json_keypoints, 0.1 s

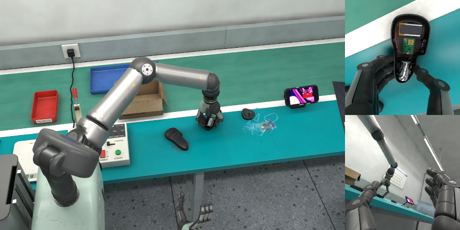R 447 119 57, 26 63 73, 60 -70 38, 104, tips 0 -62 145, 23 60 147, 0 60 147, -23 60 147. L 595 532 19, 3 -1 -100, 90 -44 3, 39, tips 0 32 145, 23 -25 147, 0 -25 147, -23 -22 146. Camera 272 -582 1329, 9 67 -74, 99 -14 -1
{"right": {"points": [415.5, 43.5, -31.2, 409.3, 162.0, 33.3, 484.4, 75.2, 80.6], "thumb": [0.0, -61.6, 144.8], "index": [23.0, 60.2, 146.9], "middle": [0.0, 60.2, 146.9], "ring": [-23.0, 60.2, 146.9]}, "left": {"points": [591.7, 533.1, 138.6, 621.9, 519.3, 19.5, 568.8, 545.4, 17.8], "thumb": [0.0, 32.3, 145.0], "index": [23.0, -25.3, 146.5], "middle": [0.0, -24.6, 146.8], "ring": [-23.0, -21.6, 146.2]}}

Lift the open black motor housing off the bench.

{"right": {"points": [415.4, 43.5, -31.0, 409.2, 162.0, 33.5, 484.3, 75.1, 80.8], "thumb": [0.0, -61.7, 144.7], "index": [23.0, 60.5, 146.8], "middle": [0.0, 60.5, 146.8], "ring": [-23.0, 60.5, 146.8]}, "left": {"points": [591.6, 533.2, 138.5, 615.2, 522.7, 19.2, 575.5, 542.1, 17.9], "thumb": [0.0, -2.7, 131.0], "index": [23.0, -3.3, 139.5], "middle": [0.0, -3.6, 139.8], "ring": [-23.0, -4.6, 140.2]}}
